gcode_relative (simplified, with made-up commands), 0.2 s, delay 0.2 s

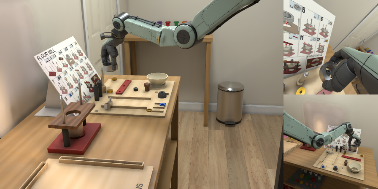R 831 169 129, 0 0 -100, 98 -18 0, 64, tips 20 15 149, 32 98 150, 8 97 150, -13 52 68. Base. Camera -524 1048 582, 73 -58 -36, -63 -77 -3

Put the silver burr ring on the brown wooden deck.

G91 G1 X-24.3 Y27.5 Z29.9 A0.0 B0.0 C0.0 S49.0
